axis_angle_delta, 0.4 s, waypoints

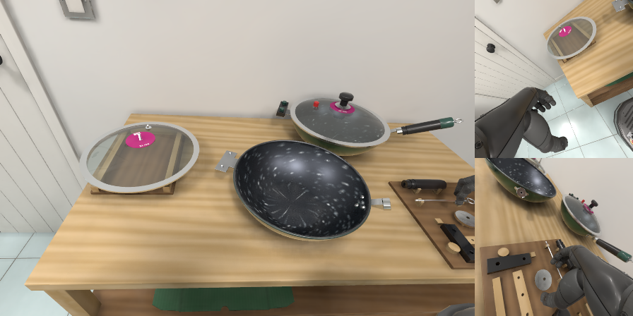R 138 -730 62, 0 0 -100, 98 22 0, 59, tips 15 10 125, 24 84 125, 6 84 125, -10 40 66, -21 39 60. L 421 238 202, -25 9 -97, -91 33 26, 67, tips 15 -6 124, 21 -88 126, 4 -87 125, -12 -88 122, -27 -87 110. Base. Head -30 33. Camera 134 -46 461, 65 -42 -64, -50 -87 6

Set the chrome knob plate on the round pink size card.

right position: 0.4 0.3 -3.7; gripper: 5.9; thumb: 0.0 0.0 0.0; index: 0.0 0.0 0.0; middle: 0.0 0.0 0.0; ring: 0.0 0.0 0.0; little: 0.1 0.0 0.0
left position: 0.0 0.0 0.0; rotation: -0.40 0.91 -0.10 0.1; gripper: 6.7; thumb: 0.0 -0.1 0.0; index: 0.0 -0.1 0.0; middle: 0.0 0.0 0.0; little: -0.1 -0.3 -0.2
